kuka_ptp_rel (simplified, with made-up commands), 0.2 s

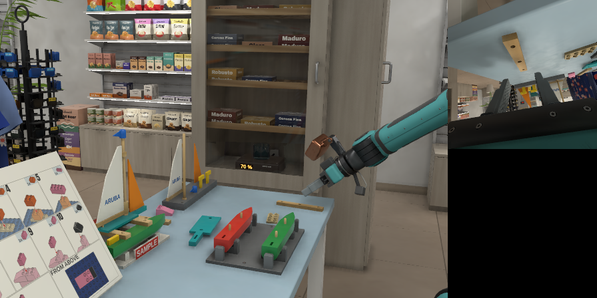R joints 50 -17 140 66 30 -87, 455 -313 821, 75 -18 -64, 24 97 1, 44. Base. Camera 432 1148 1258, 19 -96 -21, -98 -19 1

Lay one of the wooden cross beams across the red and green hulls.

PTP_REL {A1 -0.05, A2 0.04, A3 -0.08, A4 -0.43, A5 -0.16, A6 0.33}
